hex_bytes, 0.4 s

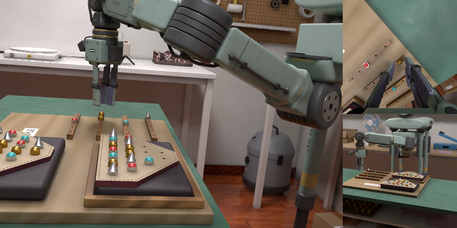R -162 181 951, 0 100 0, 56 0 83, 26. Camera 258, 2 21 98, 100 -9 0

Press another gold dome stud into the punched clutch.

8017F28E9800800800C91
